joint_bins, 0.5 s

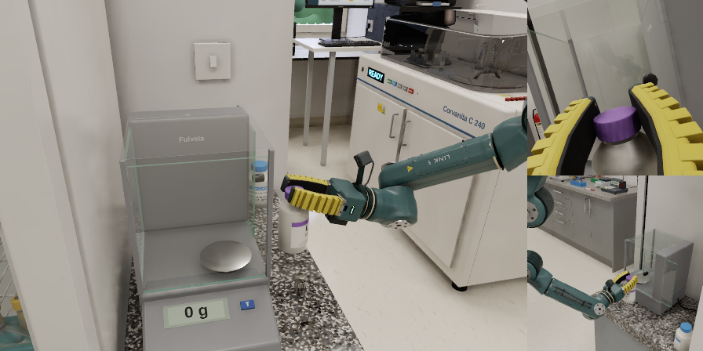R joints 44 -62 82 39 132 -64 41, 363 -78 188, 96 0 28, 0 -100 0, 29. Torso joints 393. Camera 564 558 529, -21 -88 -43, -97 23 2

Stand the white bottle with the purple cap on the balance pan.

120 112 78 245 96 150 184 0 124
